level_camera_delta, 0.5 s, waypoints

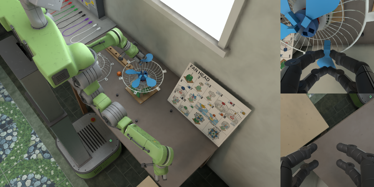R 95 1251 328, 0 100 1, -12 -1 99, 36, tips 19 -26 147, 18 26 146, -18 26 147, -18 -26 147. L 14 1123 961, 59 80 10, -40 18 90, 6, tips 18 10 147, 18 -12 147, -18 -4 146, -18 6 146. Base. Camera 1350, 0 84 54, 100 0 0

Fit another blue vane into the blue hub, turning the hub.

R500500500500500500501t500500500i500500500m500500500r500501500 L532511446500505494494t500488495i501517492m500514492r500486493 B500500500
